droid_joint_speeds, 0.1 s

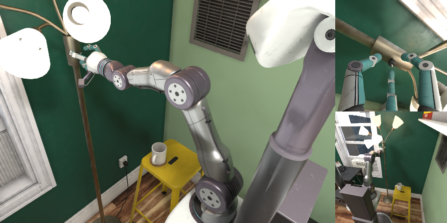R joints -2 23 90 -23 -2, 655 19 1299, 100 3 0, 0 4 100, 44, tips 0 -29 123, 25 15 123, -24 14 123. Torso joints 645. Camera -77 435 1653, 50 -63 -59, -75 -65 6

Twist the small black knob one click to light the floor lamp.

[-0.01, -0.12, 0.19, -0.07, 0.00, 0.64, 0.000, 0.000, 0.000, 0.000, 0.000, 0.000, 0.000, 0.000, 0.000, 0.000]
